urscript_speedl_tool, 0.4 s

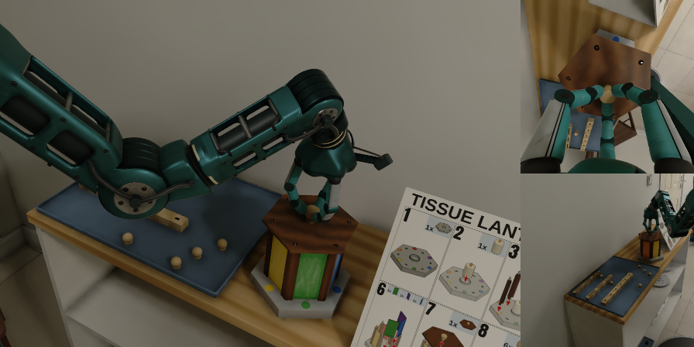R 133 478 588, -2 100 0, -66 -1 -75, 17, tips 0 -15 151, 14 8 151, -16 9 152. Base. Camera 668, 4 57 82, 100 -8 0

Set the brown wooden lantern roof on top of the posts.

speedl(in_tool([0.001, -0.001, 0.023, 0.00, 0.00, 0.00]), a=5)
rq_move(201)
set_thumb([0.000, 0.000, 0.000])
set_index([0.000, 0.000, 0.000])
set_middle([0.000, 0.000, 0.000])
set_base([0.000, 0.000, 0.000])
